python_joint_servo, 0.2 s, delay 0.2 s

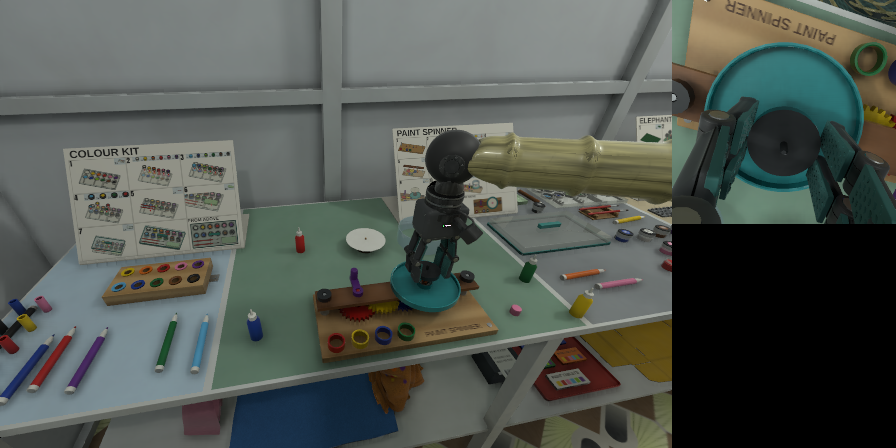R joints 139 65 54 128 -69 -86 58, 542 -301 910, 0 1 -100, 4 100 1, 51. Torso joints 436. Base. Camera 137 -20 1305, 82 -18 -54, -21 -98 0
arm.servo_j([2.435, 1.139, 0.944, 2.239, -1.201, -1.509, 1.017])
arm.gripper.move(0.051)
torso.move(0.436)
base.move(0.000, 0.000, 0.000)

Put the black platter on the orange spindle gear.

arm.servo_j([2.429, 1.140, 0.938, 2.241, -1.208, -1.502, 1.016])
arm.gripper.move(0.042)
base.move(0.000, 0.000, -0.001)
